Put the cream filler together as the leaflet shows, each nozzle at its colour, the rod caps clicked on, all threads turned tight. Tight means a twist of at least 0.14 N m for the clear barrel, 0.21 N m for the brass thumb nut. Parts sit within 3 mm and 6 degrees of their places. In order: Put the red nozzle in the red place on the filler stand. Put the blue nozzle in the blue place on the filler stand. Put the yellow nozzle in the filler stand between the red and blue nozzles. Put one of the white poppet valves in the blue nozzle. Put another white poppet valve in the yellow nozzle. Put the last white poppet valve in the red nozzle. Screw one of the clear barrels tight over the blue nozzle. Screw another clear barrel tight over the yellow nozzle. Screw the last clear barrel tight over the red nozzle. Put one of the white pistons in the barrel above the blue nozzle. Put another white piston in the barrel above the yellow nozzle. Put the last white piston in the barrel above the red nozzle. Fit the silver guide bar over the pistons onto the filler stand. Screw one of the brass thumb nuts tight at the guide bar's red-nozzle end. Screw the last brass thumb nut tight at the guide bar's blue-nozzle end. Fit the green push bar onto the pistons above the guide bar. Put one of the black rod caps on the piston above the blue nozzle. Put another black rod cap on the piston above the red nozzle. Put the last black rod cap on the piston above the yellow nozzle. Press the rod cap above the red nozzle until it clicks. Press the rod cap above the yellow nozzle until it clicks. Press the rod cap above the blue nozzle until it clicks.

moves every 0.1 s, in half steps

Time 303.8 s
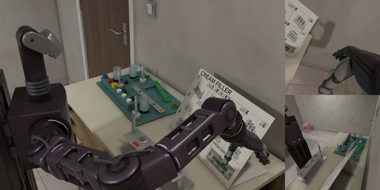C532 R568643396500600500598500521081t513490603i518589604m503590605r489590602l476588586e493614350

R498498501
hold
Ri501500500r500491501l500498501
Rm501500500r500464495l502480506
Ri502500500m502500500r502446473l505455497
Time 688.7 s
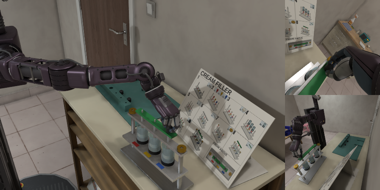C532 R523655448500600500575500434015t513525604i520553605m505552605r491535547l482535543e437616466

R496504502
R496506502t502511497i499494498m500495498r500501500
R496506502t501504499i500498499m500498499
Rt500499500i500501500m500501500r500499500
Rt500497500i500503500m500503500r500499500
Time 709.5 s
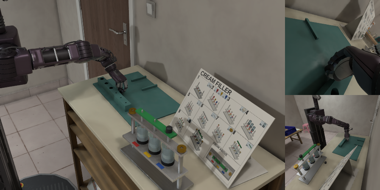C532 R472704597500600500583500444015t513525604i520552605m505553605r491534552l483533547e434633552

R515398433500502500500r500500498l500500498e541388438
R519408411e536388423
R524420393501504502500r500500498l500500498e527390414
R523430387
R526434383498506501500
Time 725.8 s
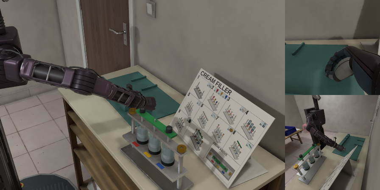C532 R505703557483575563596498527016t513524604i520551605m505554605r492533552l483534546e447635489

R499390485482478471500t501510497r500500498l500500498
R496370473469464455500t501512496m500494498r500500498
R496358455459454442500t501514496i499494498m500493498r500500498l500500498
R497358437454448436500i499493498r500501498l500501498
R499362419452444432500m499492497
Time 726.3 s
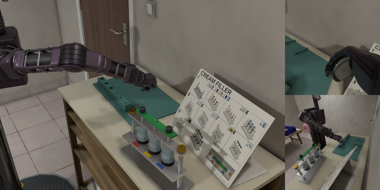C532 R505672546504593536574473562015t513524604i520551605m506554605r492534548l482534543e443607481

R496370404452444432500
R497382388451444430500t502514496i499494498r500501499l500501499e436474400
R498398375451444430500e437516391
R500424365452446432500e440554393
R502448357455448435500e442576406
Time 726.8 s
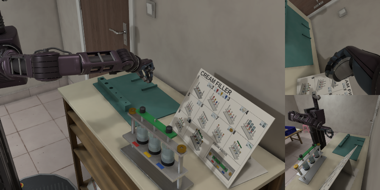C532 R507646516549586511519477595015t513524604i520551605m505553605r492535547l482535542e428603458

R504468352458454440500t501514496r499501499
R505482349462460449500
R506496355473470462500
R507508361482480476500
R507518370
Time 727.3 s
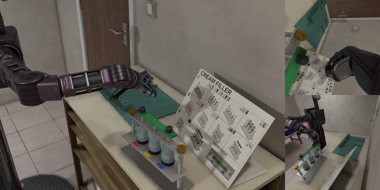C532 R510644480573568510488499599015t513524604i520551605m505553605r491536547l482535542e417616445

R506524382
R504528407
R503528432t500512497i499495499m500494498r500501500
R501522466499500498500t500510498i499496499
R499514489t500509498m500495498
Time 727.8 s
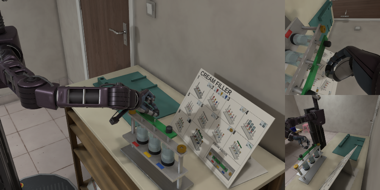C532 R511650462574567510487499599015t513524604i520551606m505553605r491536547l482535542e418619445

R498506501
Rt501510497
hold
hold
R495502504500500504500
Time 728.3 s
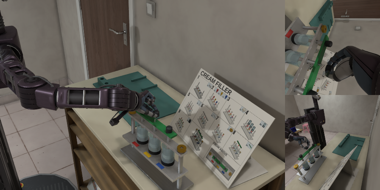C532 R511651462574567510488499599015t513524604i520551606m505553605r491536547l482535542e418619445

R493506508502500508500
R493510508
R495516504
R496518502
R496516502
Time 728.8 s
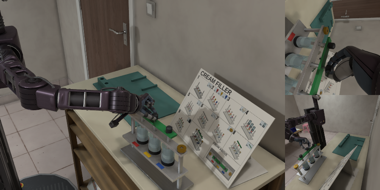C532 R510655463571569510488498599015t513524604i520551606m505553605r491536547l482535542e418620445

R497512504
R497508504
hold
R498502501
R498500501
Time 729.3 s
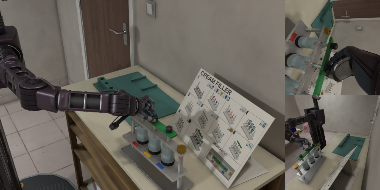C532 R510656463571569510488498599015t513524604i520551606m505553605r491536547l482535542e418621445

hold
hold
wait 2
R497500504t500507498i500497499m500496498
Rt500502500i500499500m500499500
Rt500499500i500501500m500501500
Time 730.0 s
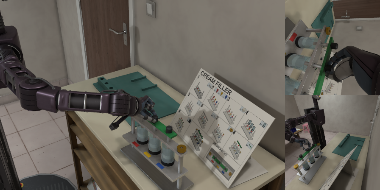C532 R510657463571569510488498599017t513523604i520551606m505554605r491536547l482535542e418621445

R498500501t500497500i500503500m500503500
Rt500495500i500505500m500505500
Rt500491500i500512500m500509500r500499503l500499503
Rt500494500i500513499m500507500
Rt500497500i500512499r500498506l501498505
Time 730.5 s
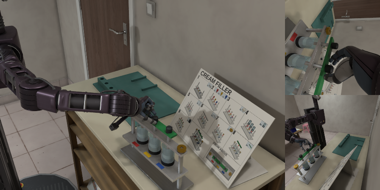C532 R510657463571569510488498599035t513515604i520563605m505563605r491535549l481534545e418621445

Ri500504500r500499503l500499502
Ri500499500l501498503
R497496504i500497500r500500502
R492484502i500497500l501499502
R487470502
R485452501r500500502
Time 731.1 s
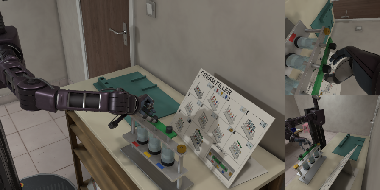C532 R509654463571569510488498599036t513515604i520563605m505563605r491534554l482532549e417620444

R486438502502504504500l500501501
R485438516507524523500
R486448531514548544500e493472499
R487468542520562555500
R489486543521566557500
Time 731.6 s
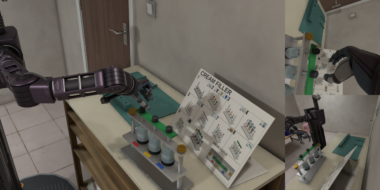C532 R505642467554584499515491598035t513515604i520563605m505563605r491534555l482533550e415615443

R489502541521566559500
R490510538521566559500
R490518538521566559500
R490522536519562553500
R492516524513542536500
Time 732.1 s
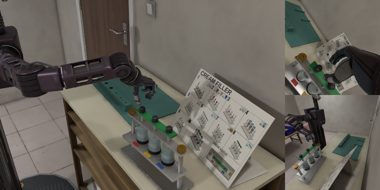C532 R502646476507600498568497573035t513515604i520563605m505563605r491534555l482533550e420610448

hold
hold
hold
Rt504502500i500504500
Rt524514498i501517499m500511502r500498505l500500501
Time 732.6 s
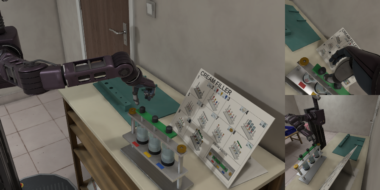C532 R501647477500600500574500567035t513515604i520563605m505563605r491534555l482533550e420609449

Rt541532488i502534494m500532501r499507529l500499511
Rt540548474i502547481m499550492r495543545l494518534
Rt518555463i502539479m498547484r494580527l484554532
Rt497545467i500521486m498534480r495580498l483566512
Rt488526481i500508493r498550481l488553489
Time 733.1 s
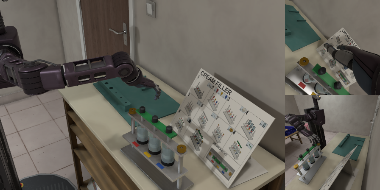C532 R501647477500600500574500567030t559576570i522616586m504620594r486603596l469577588e420609449

Rt493509494i499499501m500506494l496519490
Rt496495505i495481514m500483512r500497502l500506495
Rt494483510i492454523m500442516r502459517l502485509
Rt485471510i494433517m501417489r504424501l510451507
Rt475463502i498439505m502431465r506424469l514436484
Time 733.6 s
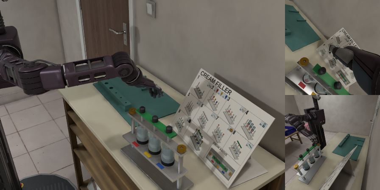C532 R501647477500600500574500567000t543571574i514577607m503571603r487579600l469581585e420609449

Rt476469494i500465498m502466462r505454459l512451469
Rt483479495i500486497l508481468
Rt491491497i500497499m500498494l504497486
Rt497497498i500498499m500500496r500500495l501500495
R499508503t499499499i500498500r500500496l500500497
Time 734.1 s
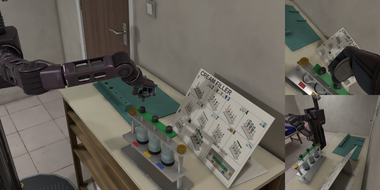C532 R501647477500600500574500567000t519539569i514541605m505536565r492533559l482532553e420609449

R499526503t498498498i500499500
R497532504
R496526502t499499499
R496518502
R498518501
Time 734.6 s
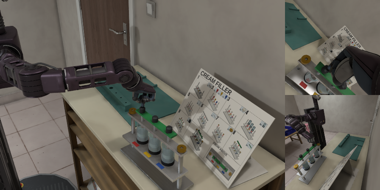C532 R501652477500600500574500567000t518537567i514540605m505537563r492533556l481532550e420611448

R498518501e501516497
R498524501498500501500e503522496
R499526498i500502501e498516496
R498526496
hold
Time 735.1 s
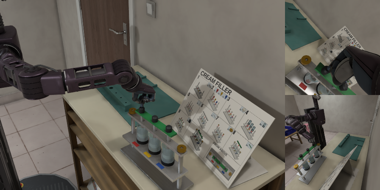C532 R501653478501600501574498567000t518537567i515537604m505537563r492533556l481532550e420613448

Ri499504501
hold
R498522496
R498506496i499507502
R500486496
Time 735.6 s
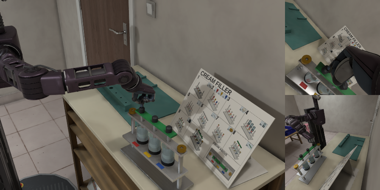C532 R501653477500600500574500567000t518537568i515539604m505537563r492533556l481532550e420613448

R504470494499502503500
R509460491500506500500i499503501
R520468473499518498500i500501500
R536484450499528498500
R549500435498534501500i500499500
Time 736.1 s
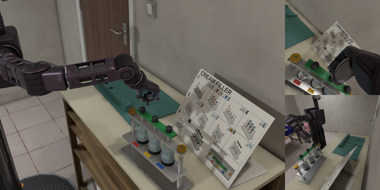C532 R507647469500600500582500557000t518537567i515539604m505537563r492533556l481532550e422611450

R548510437498532501500i500501501
R530518461500522500500
R511522486
R499520498
R496516502
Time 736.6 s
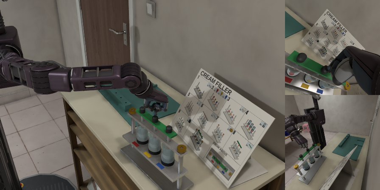C532 R512652462500600500589500546000t518537567i515539604m505537563r492533556l481532550e427612454

R496516502
R496518502
R496520502i499501500
R497526499498500501500
R499526498i499505502
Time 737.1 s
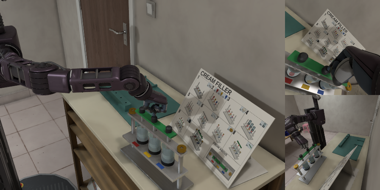C532 R512653463501600501589499546000t518536568i515536603m505537563r492533556l481532550e426613453

Ri499507502
hold
hold
R499506498i498508503
R501486497
R505470496499504503500i499505502
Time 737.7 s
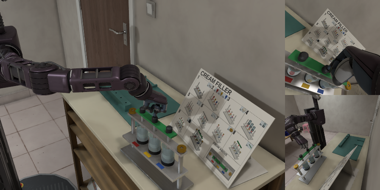C532 R512653462500600500589500546000t518537567i514541605m505537563r492533556l481532550e426613453

R508460489500514500500
R519468471500538500500i500497499
R535484448498562501500
R547500435498574501500i500499500
R549512435497572499500
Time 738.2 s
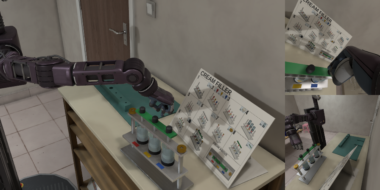C532 R519647452499600501599501511000t518537567i515540604m505537563r492533556l481532550e431609460

R532518460499548498500e538506551
R512522483e519504526
R499518498
R494516501
R494516501
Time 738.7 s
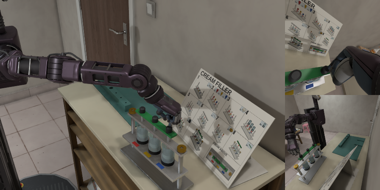C532 R523652447500600501599500490000t518537567i514541605m505537563r492533556l481532550e436610466

R496518502
R496522502
R496528502e500502500
Re502504499
hold
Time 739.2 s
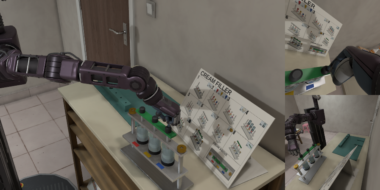C532 R523653447502600501599498490000t518537567i515539604m505537563r492533556l481532550e435610465

Ri500503501
hold
Ri499504501
R498508501i499503501
R497474499i499504501
R488440493497494504500
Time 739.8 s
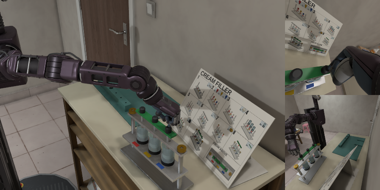C532 R523652447500600501599500490000t518537567i514541605m505537563r492533556l481532550e436610466

R468412484498488501500i500501500e479474479
R442406472500482500500i500498500e461474456
R423410455500476500500i501496499e450478446
R416426449500472500500i500497499e445480446
R419446450500472500500i500499500
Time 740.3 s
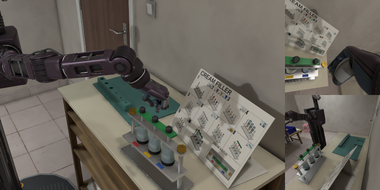C532 R510631438500600500600500506000t518537567i515539604m505537563r492533556l481532550e426603456

R436470464500478500500i500501500
R465488483
R488496499i500501500
R498500505
hold
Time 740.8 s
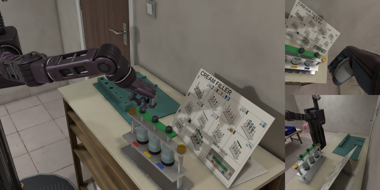C532 R503627433500600500599500516000t518537567i515540604m505537563r492533556l481532550e421603451

hold
R496500502500498500500
hold
R497498504500500500500t500500502i500503501
Rt499498515i499514504m500500509r500499504l500500501
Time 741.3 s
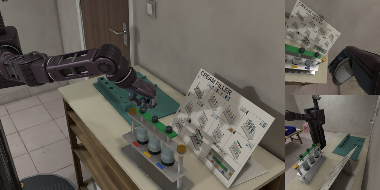C532 R503627433500600500599500517000t518537567i515540604m505537563r492533556l481532550e421603451

Rt497484532i500532503m499511528r499501520l501498512
Rt496464534i502537500m498531539r498523542l499509532
Rt496456521i504533497m499549532r498546542l495536539
R497500504i503524496m500538516r499555525l494553524
Rt499483499m500523502r500533507l496546505
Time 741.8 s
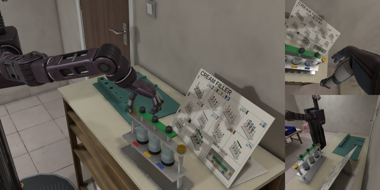C532 R503627433500600500599500516072t513497604i517583606m503579606r490572604l478562592e421603451

Rt499493499m500511499r500516498l500522496
Rr500507498l501508497
Rl500504498
hold
Rr500501500
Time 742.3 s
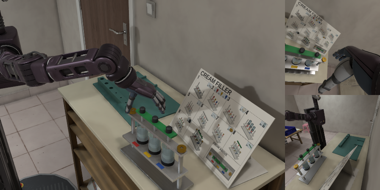C532 R503627433500600500599500516081t512490603i517589604m503590605r490590602l476587586e421603451

hold
hold
hold
hold
hold
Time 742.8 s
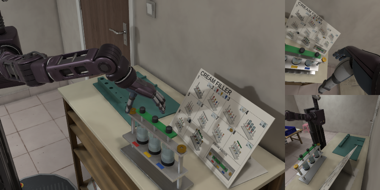C532 R503627433500600500599500516081t512490603i517589604m503590605r490590602l476588586e421603451

hold
hold
hold
hold
hold
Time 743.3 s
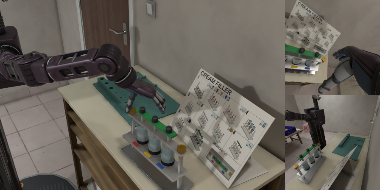C532 R503627433500600500599500516081t512490603i517589604m503590605r490590602l476588586e421603451

done
